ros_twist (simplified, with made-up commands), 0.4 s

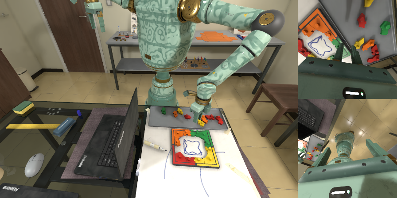R 386 -144 1207, 0 0 -100, 0 -100 0, 110. L 209 467 826, 1 1 -100, -100 1 -1, 24. Base. Camera 733 708 1390, -49 -60 -63, -76 65 -3

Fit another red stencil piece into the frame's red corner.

right_twist: {linear: {x: 0.000, y: 0.000, z: 0.000}, angular: {x: 0.00, y: 0.00, z: 0.00}}
right_gripper: {position: 0.110}
left_twist: {linear: {x: -0.260, y: 0.004, z: -0.006}, angular: {x: 0.03, y: 0.00, z: -1.52}}
left_gripper: {position: 0.024}
cmd_vel: {linear: {x: 0.000, y: 0.000}, angular: {z: 0.000}}
